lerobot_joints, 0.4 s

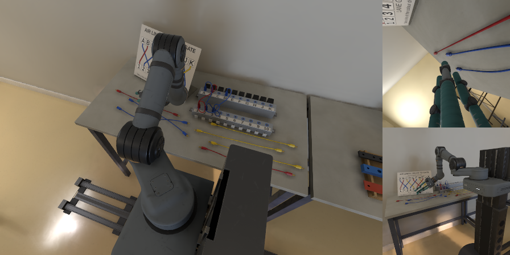R joints 41 46 60 118 87 69 -111, 445 -476 86, 83 -21 -51, -51 4 -86, 30. Torso joints 836. Base. Camera -37 100 799, 19 -54 -82, -95 -32 0
{"j1.pos": 40.7, "j2.pos": 45.7, "j3.pos": 59.8, "j4.pos": 117.7, "j5.pos": 87.5, "j6.pos": 68.8, "j7.pos": -111.0, "grip.pos": 23, "t1.pos": 836.3, "forward.pos": 0.0, "left.pos": 0.0, "turn_left.pos": 0.0}

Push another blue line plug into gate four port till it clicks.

{"j1.pos": 34.0, "j2.pos": 50.4, "j3.pos": 76.0, "j4.pos": 113.2, "j5.pos": 93.4, "j6.pos": 86.1, "j7.pos": -123.8, "grip.pos": 23, "t1.pos": 836.4, "forward.pos": 0.0, "left.pos": 0.0, "turn_left.pos": 0.0}
